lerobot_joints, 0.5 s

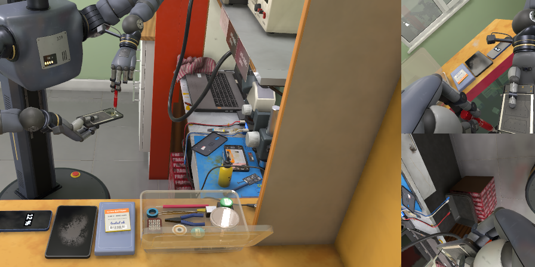R joints 48 66 -72 131 -85 28 -46, 391 -48 911, 8 99 15, 18 13 -97, 2, tips 15 37 124, 21 54 126, 3 53 126, -11 49 120, -27 49 109. L joints 138 41 -126 131 91 -24 38, 412 29 1021, 7 -18 -98, -55 81 -19, 0, tips 15 -40 124, 26 -54 127, 6 -51 124, -10 -42 58, -22 -41 52. Torso joints 612. Camera 1371 -853 1711, -47 69 -55, 78 61 10
{"right_j1.pos": 48.3, "right_j2.pos": 66.1, "right_j3.pos": -71.5, "right_j4.pos": 131.0, "right_j5.pos": -84.7, "right_j6.pos": 27.8, "right_j7.pos": -46.2, "right_grip.pos": 2, "right_thumb_x.pos": 15.5, "right_thumb_y.pos": 36.8, "right_thumb_z.pos": 124.4, "right_index_x.pos": 20.9, "right_index_y.pos": 54.4, "right_index_z.pos": 125.5, "right_middle_x.pos": 3.5, "right_middle_y.pos": 52.9, "right_middle_z.pos": 125.6, "right_ring_x.pos": -11.3, "right_ring_y.pos": 49.1, "right_ring_z.pos": 119.8, "right_little_x.pos": -27.4, "right_little_y.pos": 48.9, "right_little_z.pos": 108.8, "left_j1.pos": 138.3, "left_j2.pos": 41.3, "left_j3.pos": -126.2, "left_j4.pos": 131.0, "left_j5.pos": 90.6, "left_j6.pos": -24.0, "left_j7.pos": 37.5, "left_grip.pos": 0, "left_thumb_x.pos": 14.9, "left_thumb_y.pos": -39.9, "left_thumb_z.pos": 124.1, "left_index_x.pos": 25.7, "left_index_y.pos": -53.9, "left_index_z.pos": 126.8, "left_middle_x.pos": 5.7, "left_middle_y.pos": -50.6, "left_middle_z.pos": 124.0, "left_ring_x.pos": -10.1, "left_ring_y.pos": -42.2, "left_ring_z.pos": 57.9, "left_little_x.pos": -21.7, "left_little_y.pos": -40.6, "left_little_z.pos": 52.5, "t1.pos": 611.6}

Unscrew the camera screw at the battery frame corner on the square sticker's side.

{"right_j1.pos": 48.1, "right_j2.pos": 66.0, "right_j3.pos": -71.5, "right_j4.pos": 131.0, "right_j5.pos": -84.4, "right_j6.pos": 27.4, "right_j7.pos": -46.6, "right_grip.pos": 0, "right_thumb_x.pos": 17.2, "right_thumb_y.pos": 64.7, "right_thumb_z.pos": 112.3, "right_index_x.pos": 19.3, "right_index_y.pos": 32.1, "right_index_z.pos": 114.5, "right_middle_x.pos": 4.1, "right_middle_y.pos": 49.6, "right_middle_z.pos": 124.4, "right_ring_x.pos": -10.9, "right_ring_y.pos": 46.5, "right_ring_z.pos": 118.6, "right_little_x.pos": -27.3, "right_little_y.pos": 48.8, "right_little_z.pos": 108.8, "left_j1.pos": 138.4, "left_j2.pos": 36.7, "left_j3.pos": -121.0, "left_j4.pos": 137.0, "left_j5.pos": 66.6, "left_j6.pos": -41.6, "left_j7.pos": 83.0, "left_grip.pos": 0, "left_thumb_x.pos": 15.8, "left_thumb_y.pos": -46.4, "left_thumb_z.pos": 122.1, "left_index_x.pos": 23.1, "left_index_y.pos": -46.8, "left_index_z.pos": 124.5, "left_middle_x.pos": 5.8, "left_middle_y.pos": -49.3, "left_middle_z.pos": 123.4, "left_ring_x.pos": -10.3, "left_ring_y.pos": -42.3, "left_ring_z.pos": 58.6, "left_little_x.pos": -21.3, "left_little_y.pos": -40.8, "left_little_z.pos": 53.2, "t1.pos": 611.8}
